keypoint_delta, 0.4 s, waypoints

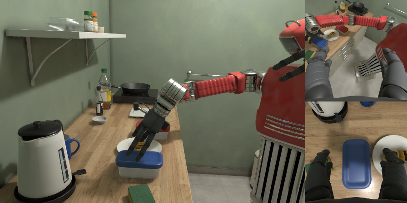R -44 378 751, -51 86 3, 5 0 100, 126, tips 18 -74 147, 18 74 147, -18 74 147, -18 -74 147. L 419 74 663, -33 60 73, 86 -12 49, 126, tips 18 74 147, 18 -74 147, -18 -74 147, -18 74 147. Camera 494, 1 27 96, 100 -4 0

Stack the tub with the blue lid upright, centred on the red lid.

R500502500500500499500501499t500500500i500499500m500499500r500501500 L501500500
